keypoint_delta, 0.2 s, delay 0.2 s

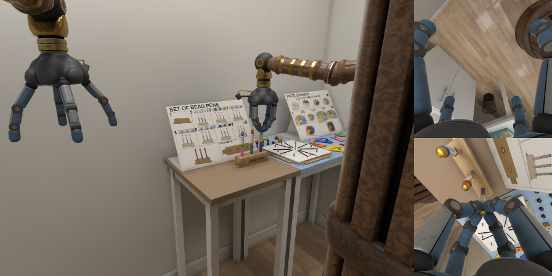R 243 263 1044, 0 100 0, 70 0 71, 9, tips 0 -14 179, 14 0 179, 0 15 180, -15 0 179. L -359 135 587, 0 100 0, 79 0 62, 195, tips 0 110 179, 110 0 179, 0 -110 179, -110 0 179. Base. Camera 1225, -1 28 96, 100 2 0

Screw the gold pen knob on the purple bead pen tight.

R499501499501500522501500479t500504498i495500498m499495498r506500497 L500500500 B500500500
